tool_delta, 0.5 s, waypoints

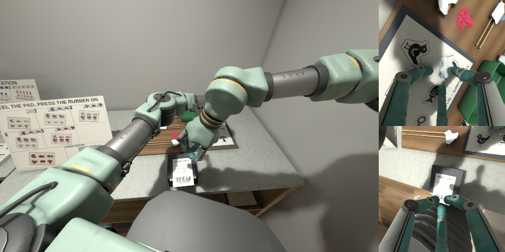R 3 345 254, -32 94 8, 91 33 -24, 11, tips 0 -14 146, 12 6 146, -12 6 146. L 58 504 520, -36 92 14, -86 -39 33, 42, tips 0 29 146, 25 -14 147, -26 -14 147. Base. Camera 538, 0 67 74, 100 0 0

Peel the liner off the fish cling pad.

R606527539509502502501t500500500i500500500m500500500 L499514486527499509501t500500500i501500500m500499500 B500500500
